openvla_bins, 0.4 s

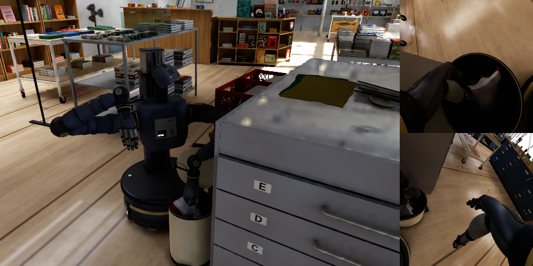R -307 37 1336, -2 91 42, 39 39 -83, 96, tips 15 -12 123, 21 106 124, 4 106 125, -13 107 122, -28 104 102. L -52 354 1505, 6 73 68, 21 -67 71, 0, tips 16 -37 122, 22 -49 125, 5 -46 125, -12 -46 122, -28 -86 110. Camera 1310, 1 -91 -42

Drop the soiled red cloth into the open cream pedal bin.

128 128 128 128 128 128 255 128 128 128 128 128 128 128 128 128 128 128 128 128 128 128 128 127 127 128 128 128 0 125 157 143 131 100 139 126 105 133 126 112 130 128 131 129
